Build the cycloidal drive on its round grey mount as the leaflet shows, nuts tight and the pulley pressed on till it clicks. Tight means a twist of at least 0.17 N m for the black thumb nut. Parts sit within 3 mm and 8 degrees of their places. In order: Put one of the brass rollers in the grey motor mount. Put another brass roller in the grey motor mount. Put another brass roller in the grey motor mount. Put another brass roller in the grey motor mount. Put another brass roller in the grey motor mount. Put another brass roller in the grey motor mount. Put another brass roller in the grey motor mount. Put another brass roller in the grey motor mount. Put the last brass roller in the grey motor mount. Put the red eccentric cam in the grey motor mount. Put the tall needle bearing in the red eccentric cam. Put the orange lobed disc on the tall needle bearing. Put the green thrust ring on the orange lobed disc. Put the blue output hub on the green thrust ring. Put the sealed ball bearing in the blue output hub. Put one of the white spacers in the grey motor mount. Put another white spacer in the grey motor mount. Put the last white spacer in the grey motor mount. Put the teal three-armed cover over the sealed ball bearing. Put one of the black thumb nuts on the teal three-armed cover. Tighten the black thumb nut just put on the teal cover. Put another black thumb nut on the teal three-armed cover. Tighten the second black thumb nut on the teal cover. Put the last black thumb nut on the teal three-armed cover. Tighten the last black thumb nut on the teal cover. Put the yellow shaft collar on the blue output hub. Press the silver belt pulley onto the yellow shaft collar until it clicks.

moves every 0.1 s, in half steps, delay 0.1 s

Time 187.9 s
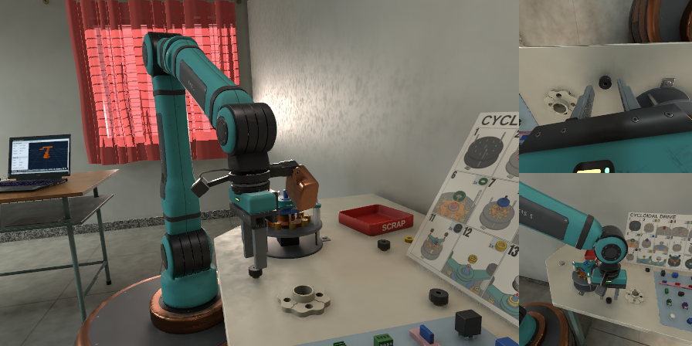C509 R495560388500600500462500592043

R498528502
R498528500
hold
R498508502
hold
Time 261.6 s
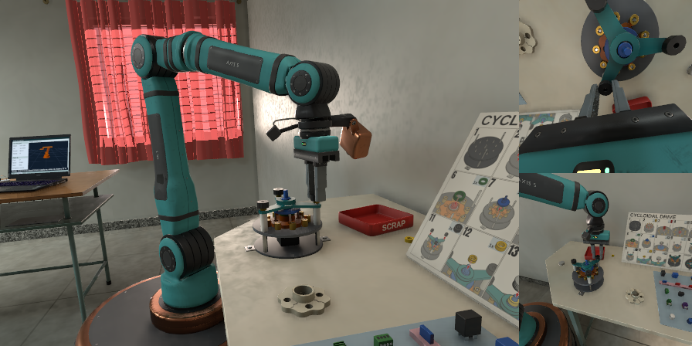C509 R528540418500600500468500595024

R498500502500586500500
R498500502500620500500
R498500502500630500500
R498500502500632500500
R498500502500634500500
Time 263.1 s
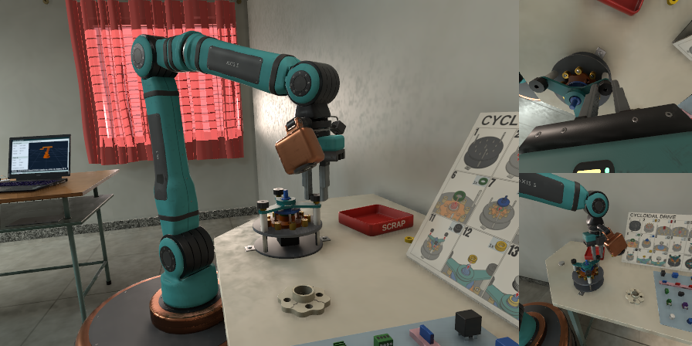C509 R528541418500600500571500429024

R498500502500634500500
R498500502500632500500
R498500502500632500500
R498500502500626500500
R498500502500590500500
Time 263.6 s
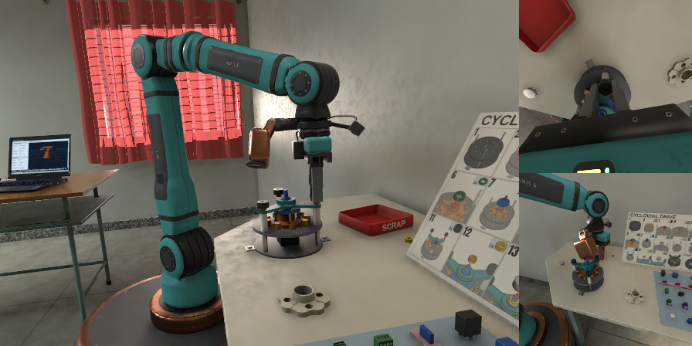C509 R528541418500600500483500402024

R498500502500550500500
hold
hold
hold
hold
R498500502500500500510
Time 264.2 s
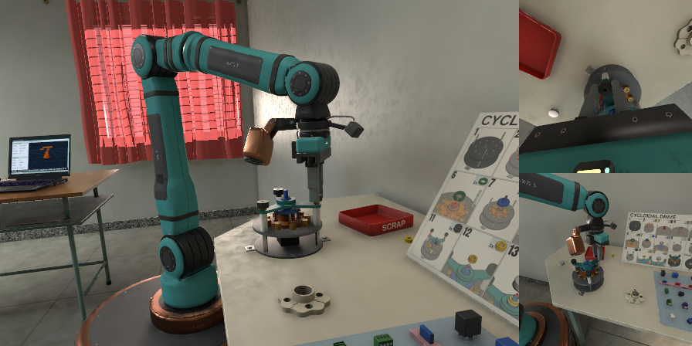C509 R528541418500600500462500408024

R498500502500500500508
hold
hold
R498496500500476500500
R498496500500432500500
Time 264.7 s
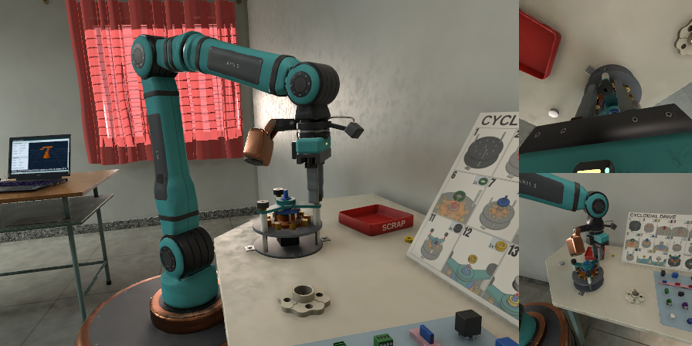C509 R528541418500600500464500407032

R500496500500392500500
R500496502500370500500
R500496502500364500500
R498498502500362498500
R498498500500362498500
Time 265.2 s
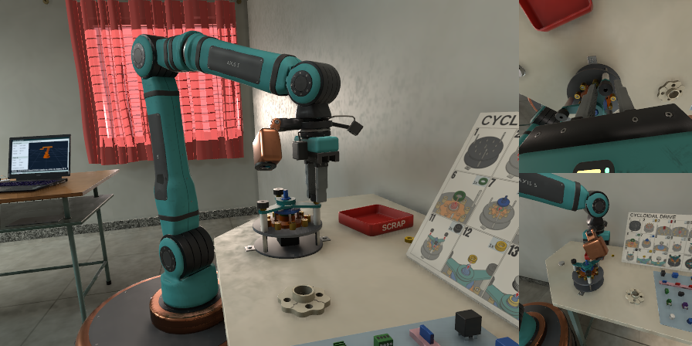C509 R528541418500600501549501413032

R498498500498362498500
R498498500498362498500
R498498502498362500500
R498498502500364500500
R498498502500364500500
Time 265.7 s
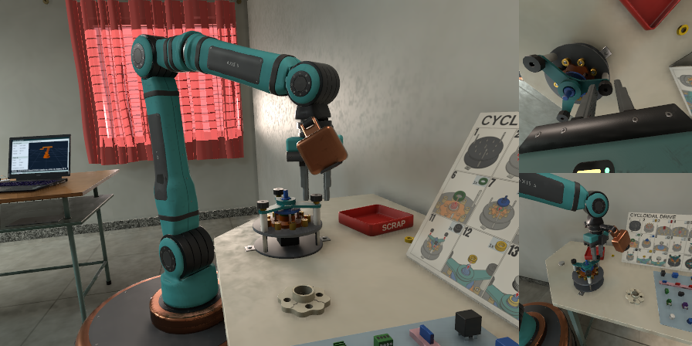C509 R528541418500600500600500494032

R498498500500362500500
R498496500500362498500
R498496500500362498500
R498498502500362500500
R498498502500362500500
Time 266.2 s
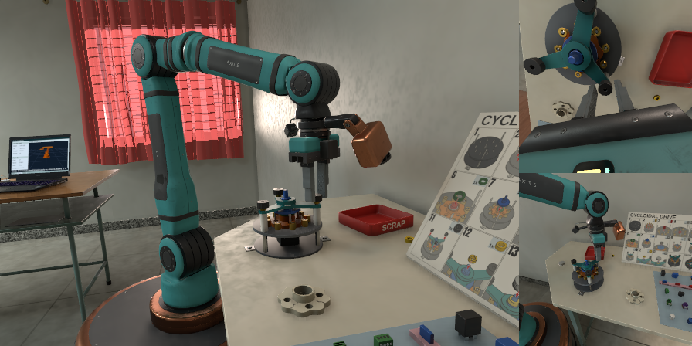C509 R528540418500600500558500581032

R498498502500362500500
R498498500502364500500
R498498500502364500500
R498498500500362500500
R498498500500362500500
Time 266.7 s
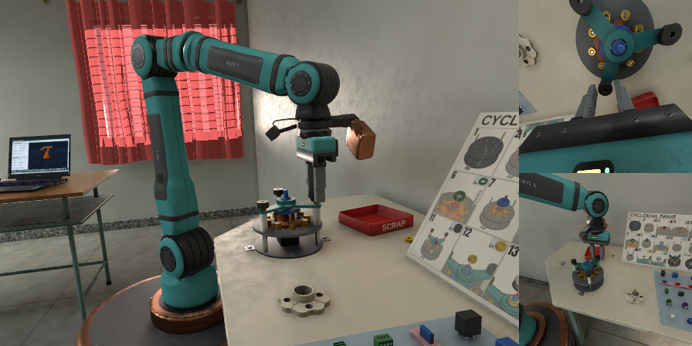C509 R528541418500600500463500593032

R498498502500362500500
R498498502500362502500
R498498502500362502500
R498498500500362500500
R498498500500386500500
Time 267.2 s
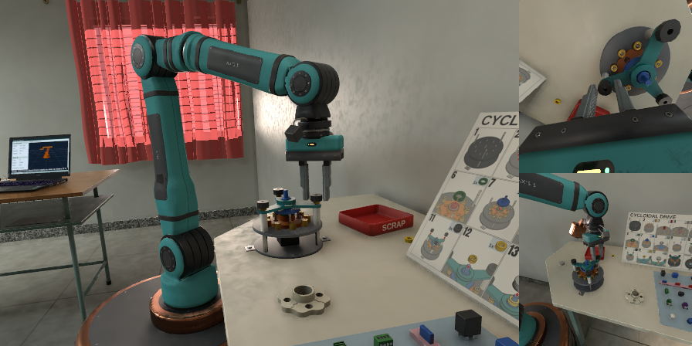C509 R528541418500600500402500518032

R498498500500430500500
hold
hold
hold
R500498502500500500468
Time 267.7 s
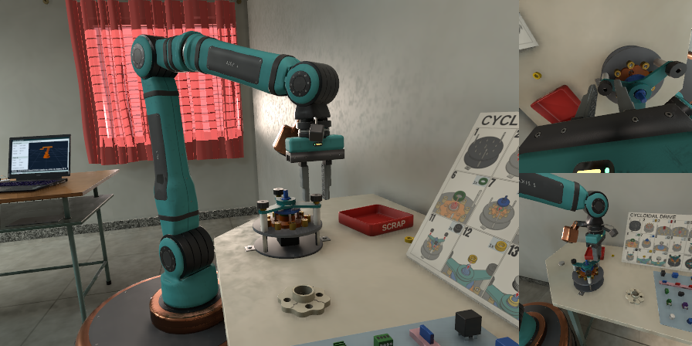C509 R528541418500600500401500487032

hold
hold
hold
R498498500500508500500
R498498500500544500500
R498498500500588500500
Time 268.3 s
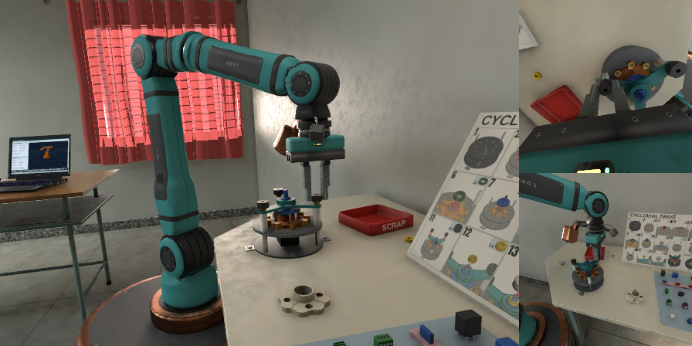C509 R528541418500600500401500489024

R498498500500622500500
R498498502500634500500
R498498502500636500500
R498498502500638500500
R498498502500638500500
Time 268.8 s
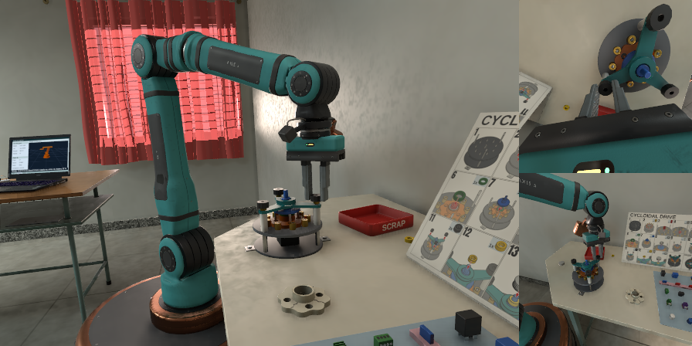C509 R528541418500600500428500569024

R498498502500638500500
R498498502500638500500
R498498502500638500500
R498498502500638500500
R498498502500638500500
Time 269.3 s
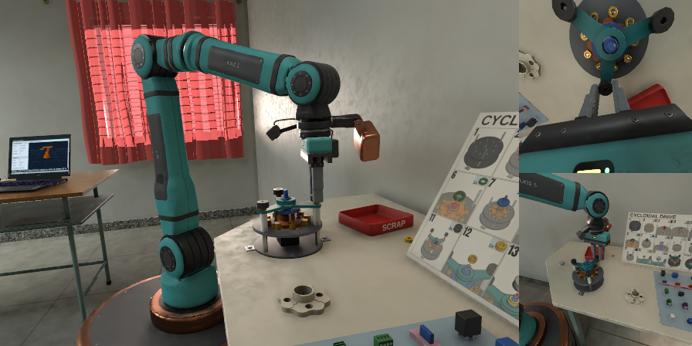C509 R528541418500600500520500598024

R498498502500638500500
R498498502500638500500
R498498502500638500500
R498498502500638500500
R498498502500638500500
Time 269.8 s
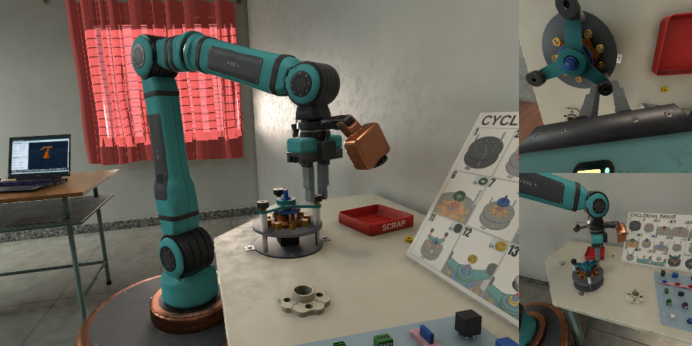C509 R528541418500600500594500535024

R498498502500638500500
R498498502500636500500
R498498502500636500500
R498498502500638500500
R498498502500638500500
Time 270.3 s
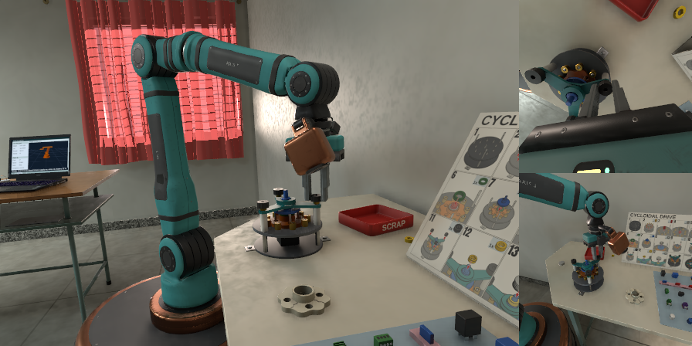C509 R528541418500600500580500440024

R498498502500638500500
R498498502500638500500
R498498502500638500500
R498498502500630500500
R498498502500592500500
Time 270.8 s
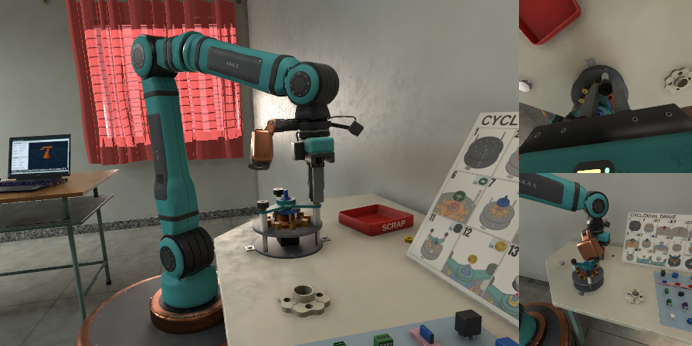C509 R528541418500600500492500400024

R498498502500550500500
hold
hold
hold
hold
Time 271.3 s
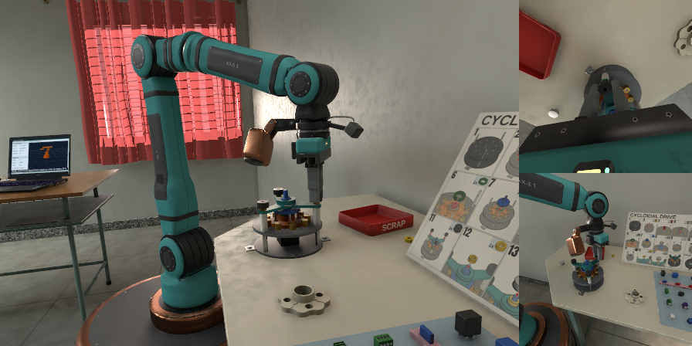C509 R528541418500600500462500408024

R498498502500500500510
R498498502500500500508
hold
hold
R500496500500476500500
R500496500500434500500
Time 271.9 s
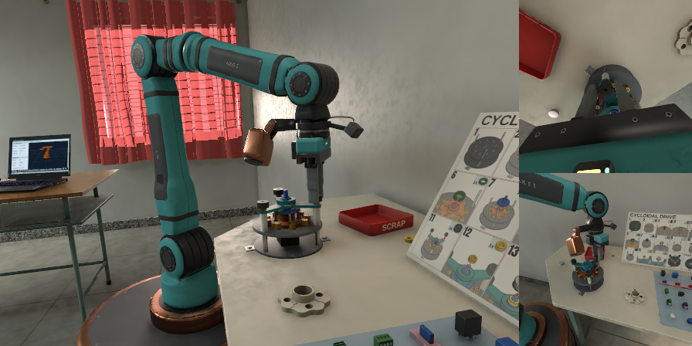C509 R528541418500600500462500408032

R498498500500392500500
R498498502500370500500
R498498502500364500500
R498498502498362500500
R498498500498362500500
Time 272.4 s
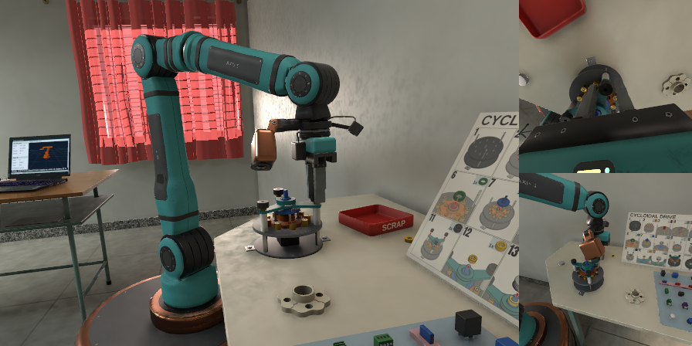C509 R528541418500600501539501408032

R498498500498362498500
R498498500500362500500
R498498502500362500500
R498498502500362500500
R498496502500362498500
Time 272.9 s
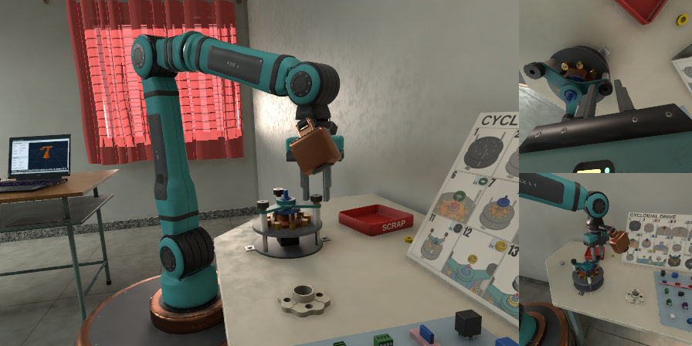C509 R528541418499600500599501484032

R498496500500362498500
R498498500500362498500
R498498500500364500500
R498498502500364500500
R498498502500364500500
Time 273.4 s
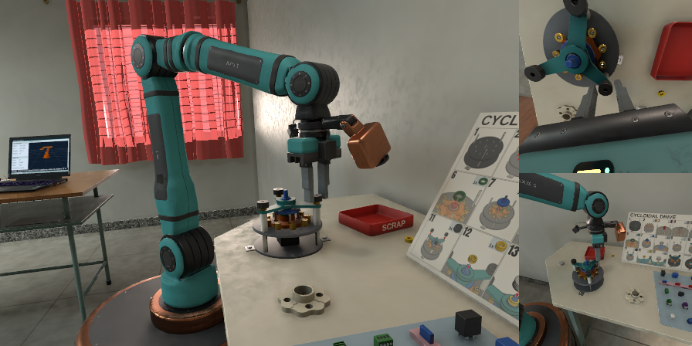C509 R528541418500600500566500575032

R498498502500362500500
R498498500500362500500
R498498500500362500500
R498498500502362500500
R498498500502362500500
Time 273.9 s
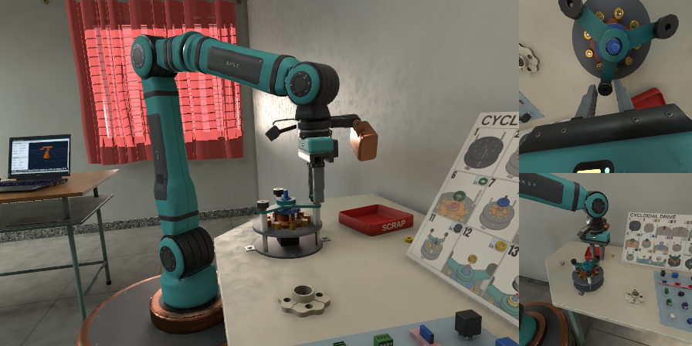C509 R528541418500600499472501596032

R500498500500362502500
R500498502500362500500
R500498502500362500500
R498498502500362500500
R498498500500386502500
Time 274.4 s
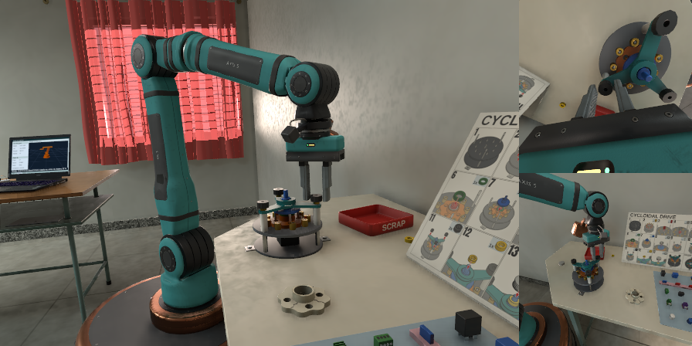C509 R528541418500600500404500528032

R498498500500430502500
hold
R498498502500494500500
hold
R498496502500500500468
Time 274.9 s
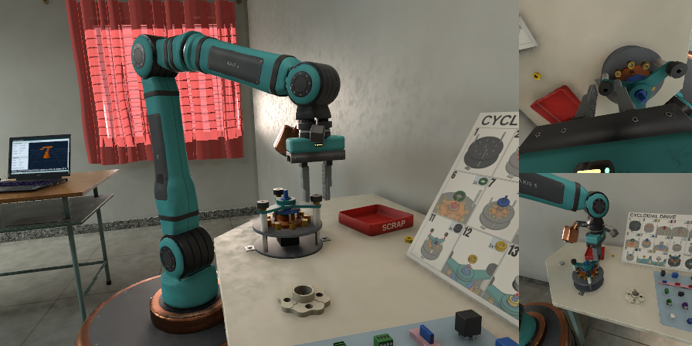C509 R528541418500600500401500487032

hold
hold
hold
R498498500500508500500
R498498500500544500500
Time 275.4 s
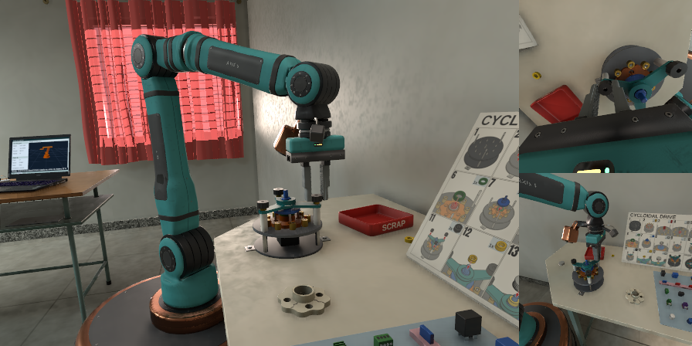C509 R528541418500600500401500487024

R498498500500588500500
R498498500500622500500
R498498500500634500500
R498498500500638500500
R498498500500638500500
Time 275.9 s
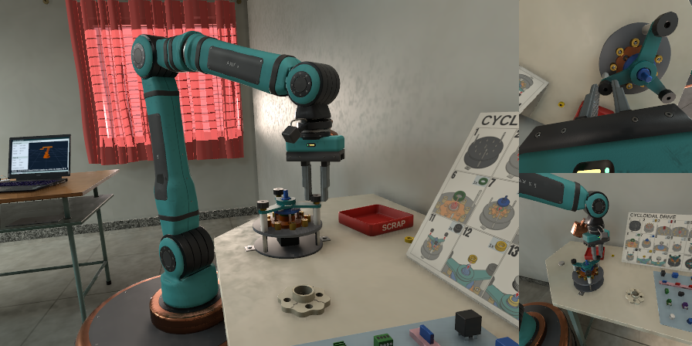C509 R528541418500600500421500561024

R498498500500638500500
R498498500500638500500
R498498500500638500500
R498498502500638500500
R496498503500638500500
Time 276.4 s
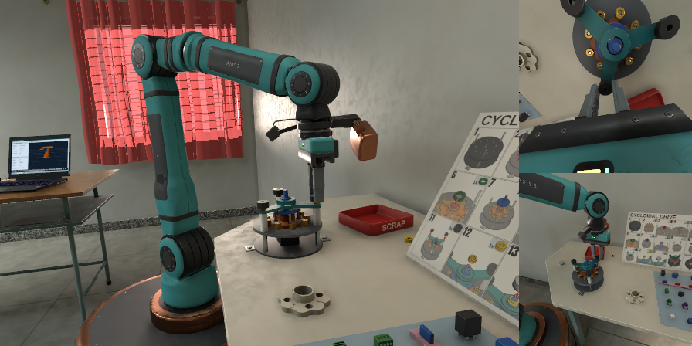C509 R528541418500600500510500599024

R496498503500638500500
R496498503500638500500
R496498503500638500500
R498498502500638500500
R498498502500638500500
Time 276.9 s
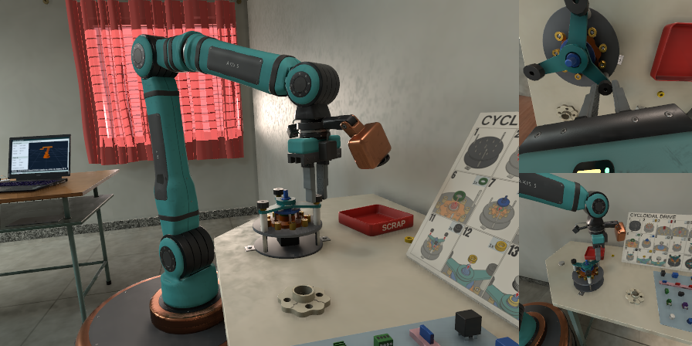C509 R528541418500600500590500544024

R498498502500636500500
R498498502500636500500
R498498502500638500500
R498498502500638500500
R498498502500638500500
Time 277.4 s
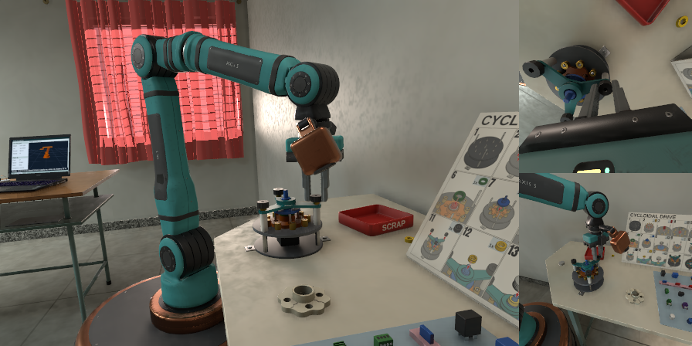C509 R528541418500600500586500448024

R498498502500638500500
R498498502500638500500
R498498502500638500500
R500498502500638500500
R500498502500630500500
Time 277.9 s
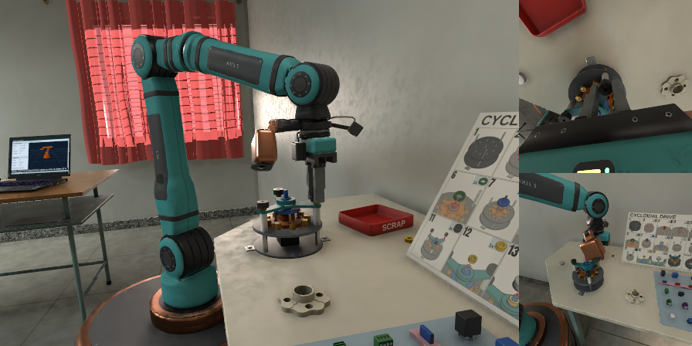C509 R528541418500600500502500400024

R500498502500592500500
R500498502500550500500
hold
hold
hold
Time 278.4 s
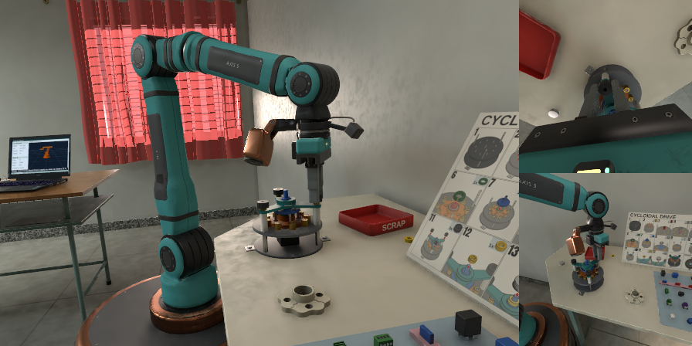C509 R528541418500600500461500408024

hold
R498498502500500500500
hold
hold
hold
R498498502500500500500
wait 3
R498498502500500500510
R498498502500500500508
hold
hold
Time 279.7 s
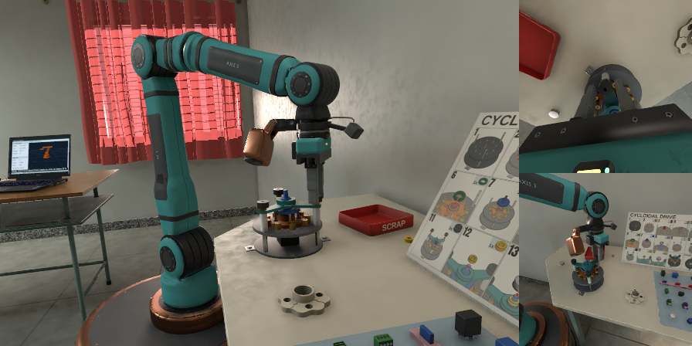C509 R528541418500600500461500408032

R498498500500490500500
R500498500500456500500
R500498500500418500500
R500498500500388498500
R498496502500372498500
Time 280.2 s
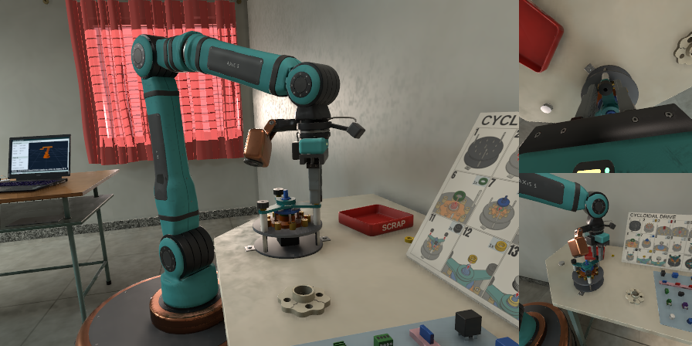C509 R528541418500600500488500401032

R498496502500366500500
R498498502498362500500
R498498500498362500500
R498498500500362498500
R498496502500362500500
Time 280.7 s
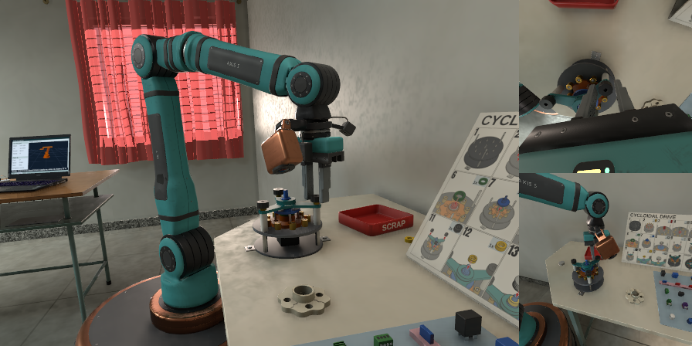C509 R528541418500600500576500435032

R498498502500362500500
R498498502500362500500
R498498500500364498500
R498498500500364498500
R498498500500362498500
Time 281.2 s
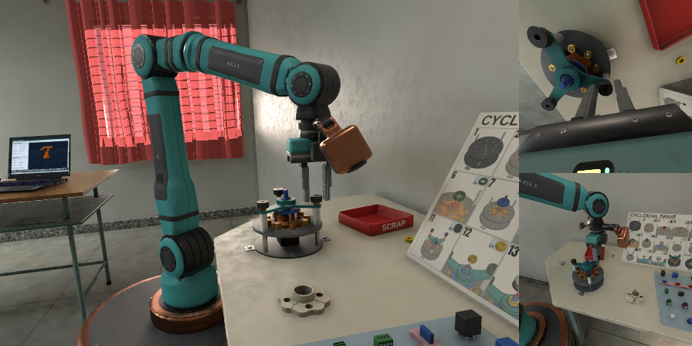C509 R528541418500600500596500529032

R498498502500362500500
R498498502500362500500
R498498502500362500500
R498498500500362500500
R498498500500362500500
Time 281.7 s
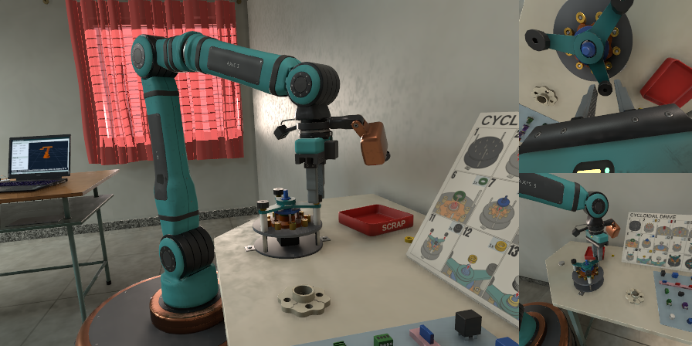C509 R528541418500600500526500597032

R498498500502364500500
R498498500502364500500
R498498500502362500500
R500498502500362500500
R500498502500362500500
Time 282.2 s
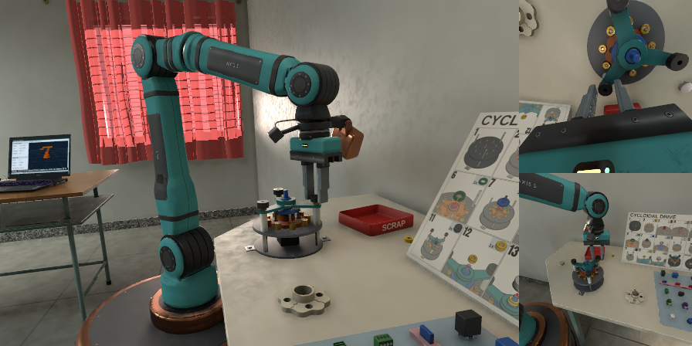C509 R528541418500600500433500574032

R498498502500362500500
R498498500500366500500
R498496500500398500500
hold
hold
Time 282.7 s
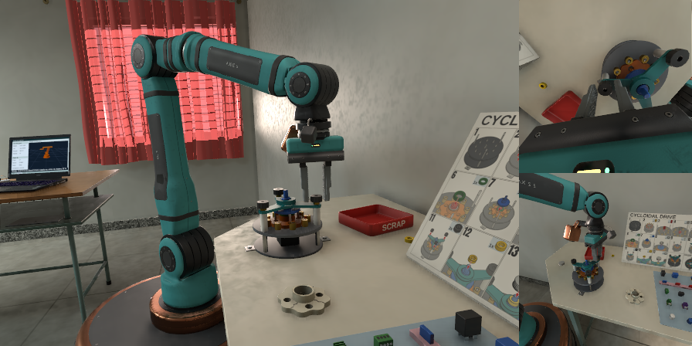C509 R528541418501600500400501492032

R498498502500496502500
hold
R498498502500500500468
hold
hold
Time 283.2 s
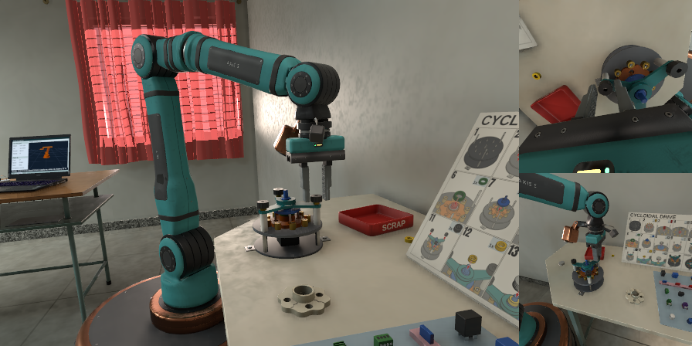C509 R528541418500600500401500487024

hold
R498498500498518500500
R498498500498560500500
R498498500500602500500
R498498500500630500500
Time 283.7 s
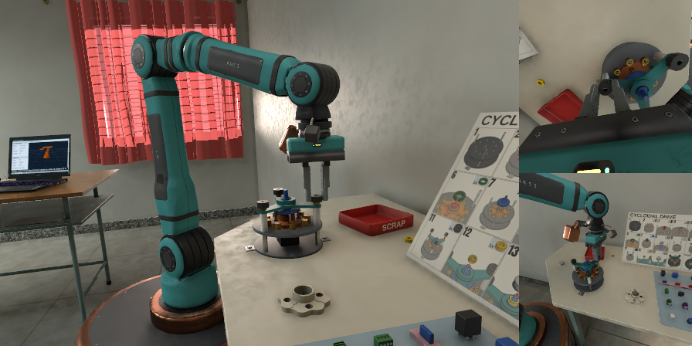C509 R528541418500600500401500514024

R498498500500638500500
R498498500500640500500
R498498500500642500500
R498498502500642500500
R498498502500642500500
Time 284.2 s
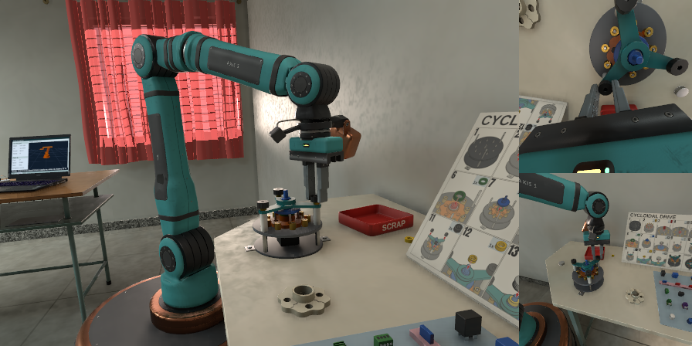C509 R528541418500600500461500592024

R498498502500640500500
R498498502500642500500
R498498502500642500500
R496498503500642500500
R498498502500640500500
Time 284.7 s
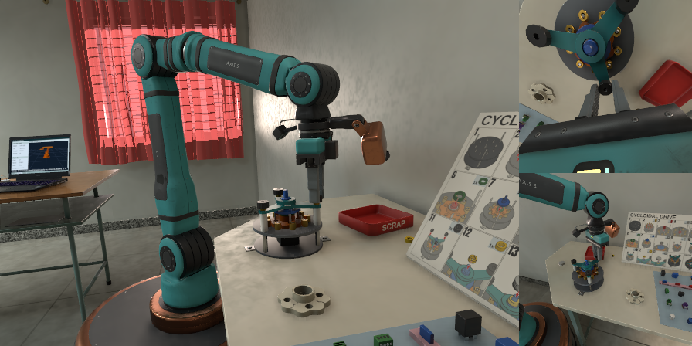C509 R528541418500600500559500581024

R498498502500640500500
R498498502500642500500
R498498502500642500500
R498498502500642500500
R498498502500640500500
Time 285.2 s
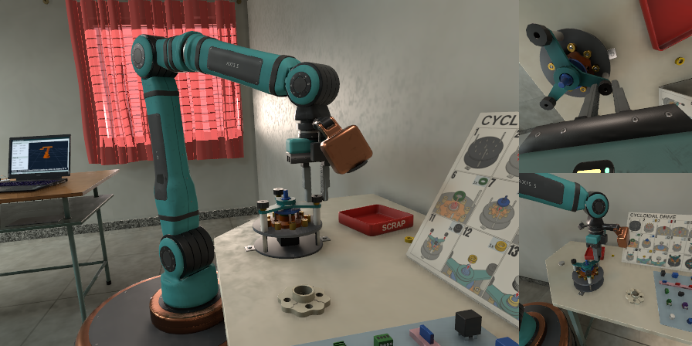C509 R528541418500600500600500491024

R498498502500642500500
R498498502500642500500
R498498502500642500500
R498498502500634500500
R498498502500620500500
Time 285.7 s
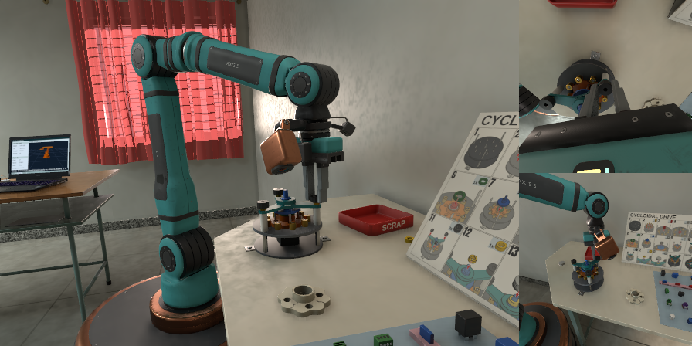C509 R528541418500600500544500410024

R498498502500604500500
R498498502500594500500
R498498502500580500500
R498498502500552500500
R500498502500526500500
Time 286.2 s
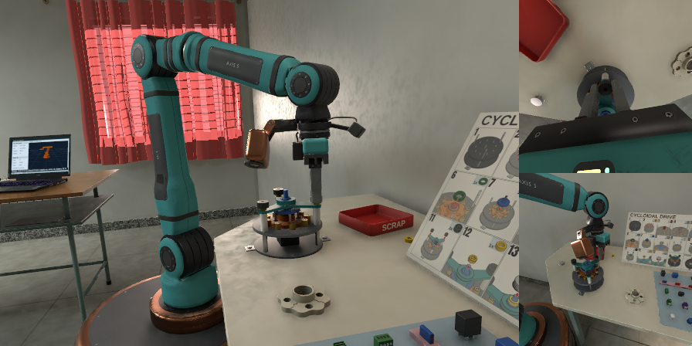C509 R528541418500600500481500402024

hold
hold
hold
R498498502500502498510
R498498502500502498507
hold
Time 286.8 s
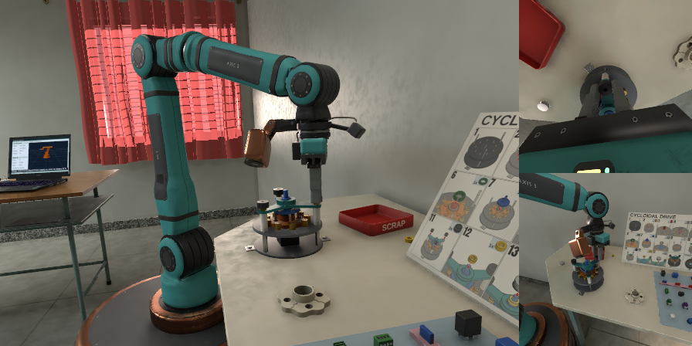C509 R528541418500600500477500403031

hold
hold
hold
R498484502
R500472502500498500500
R511462502500490500500
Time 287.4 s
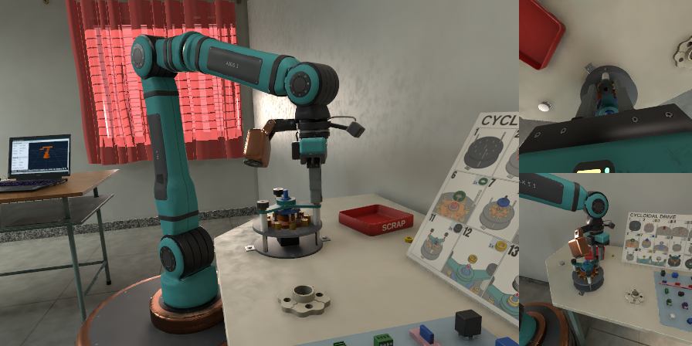C509 R528540418500600500477500403031

R525462502500480500508
R551474502500460500500
R577492501500438500500
R608518502500416500500
R632542501500402500500
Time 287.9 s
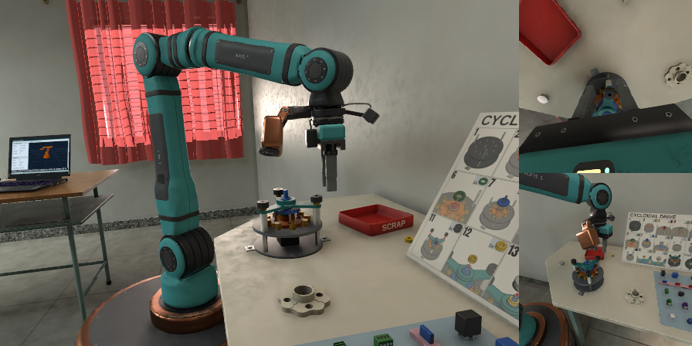C509 R540536418500600500509500400039

R646570502500396500500
R650592502500394498500
R634602504500402498500
R614596503500412498500
R582574503500434498500
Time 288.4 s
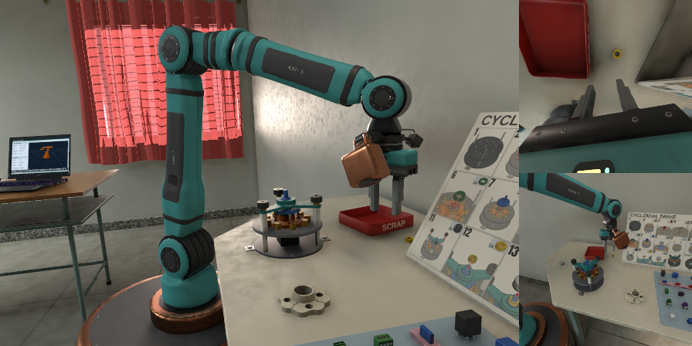C509 R569554419499600500573501432039

R555548501500456498500
R529524501500478498500
hold
R500500502500498498500
hold
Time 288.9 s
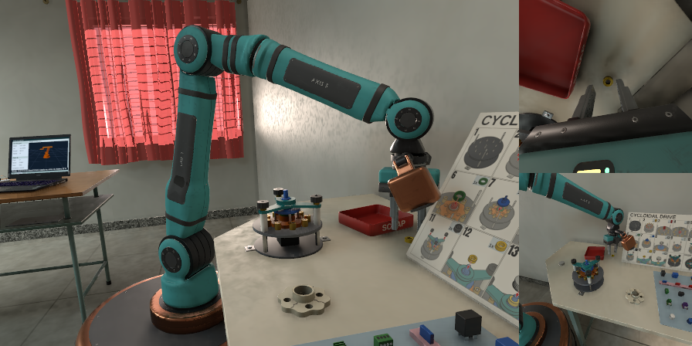C509 R576561419499600500585501448039

hold
hold
R500502500
R498508500
R498518500
R498526500
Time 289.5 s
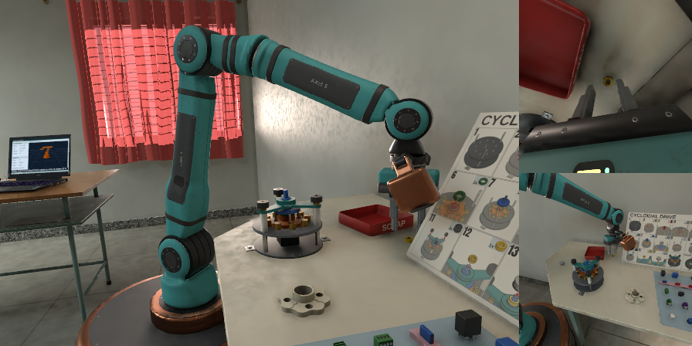C509 R576561419500600500585500448039

R498526500
R498520500
hold
R498504502
R498500502
